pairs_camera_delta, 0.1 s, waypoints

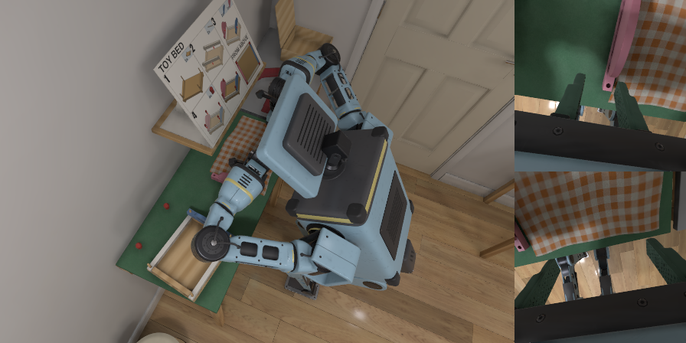R 69 -168 1259, -6 50 86, 40 -78 48, 110. L -37 48 1206, -26 40 88, 41 -78 48, 38. Base. Camera 1965, 6 -50 -86

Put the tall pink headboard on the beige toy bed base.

R: position x=+0 y=+0 z=+0 rotation rx=+0.0 ry=+0.0 rz=+0.0 | L: position x=+16 y=-14 z=+15 rotation rx=-0.2 ry=+0.1 rz=-0.9 grip=+1 | base forward=+0 left=+0 turn_left=+0.0
